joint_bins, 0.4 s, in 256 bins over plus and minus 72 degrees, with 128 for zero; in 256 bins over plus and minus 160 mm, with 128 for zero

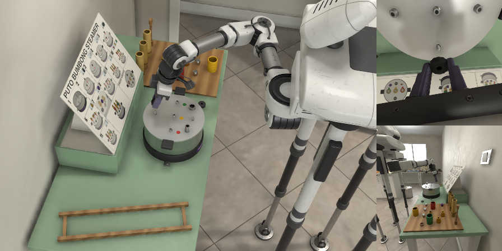R joints 79 93 -80 126 -92 83 -143, 671 -90 196, 28 6 -96, -20 98 0, 29. Torso joints 623. Base. Camera 422 1044 1481, 7 -63 -77, -98 -17 5

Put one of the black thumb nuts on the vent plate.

128 125 122 130 122 125 129 0 128 128 128 128
